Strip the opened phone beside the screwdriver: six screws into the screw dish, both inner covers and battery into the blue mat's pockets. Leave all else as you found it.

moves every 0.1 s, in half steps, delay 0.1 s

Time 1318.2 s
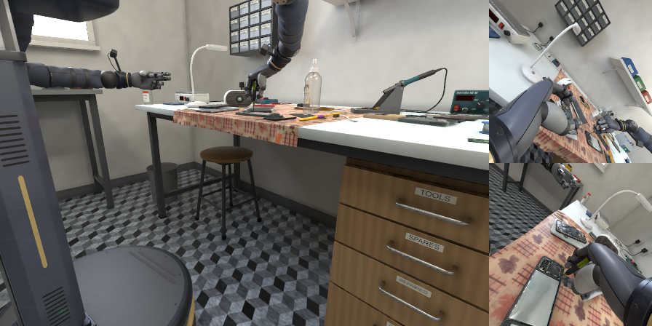C517 R508508495486599510429483569018t515531624i523564624m506563625r490542557l478541552e520443402 L414486528594500467467500406035t515478624i524428625m506428625r490460566l478461559e316483456

Rr500499504l500500502
R500520496498504499500i500501500r500500504l501500502
R500520496498522499500r500501503l501500502e508496477
R500520496498540499500r500500502
R500520493498550499500r500500502l500500502
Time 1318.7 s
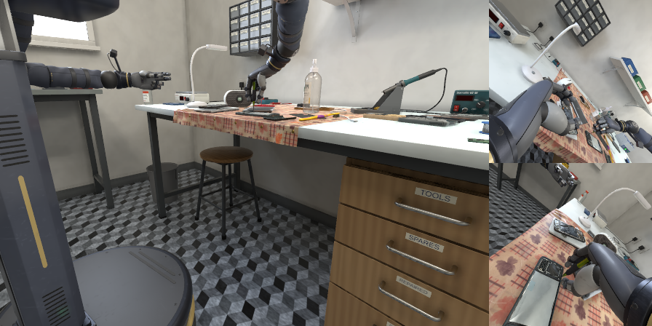C517 R508508495487599511435483574022t515528624i523566625m506566625r490541564l478540557e521443400 L414486528594500467467500406035t515478624i524428625m506428625r490460566l478461559e316483455

R497520493497552501500e517474466
R497520493497550501500r500499501e518458483
R499520494497544501500r500499501l501500501
R497520493497536501500e507476497
R495520492497532501500l501499501e500504488
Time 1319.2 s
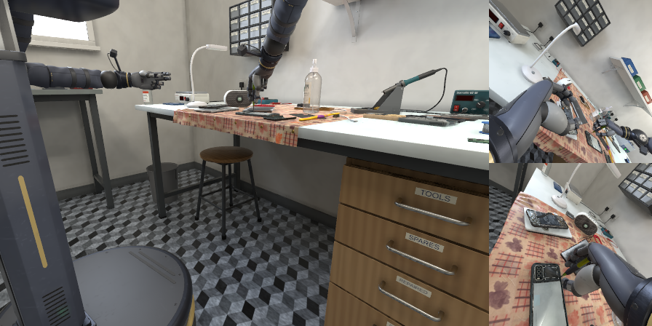C517 R508508495494599515474483595023t515528624i524566625m506566625r490540566l478540559e526433393 L414486528594500467467500406035t515478624i524428625m506428625r490460566l478461559e316483456

R497520493499530502500e493534481
R498520496499532502500e485558476
R498522496497546501500e474578474
R500520496496560500500
R500520496496570500500
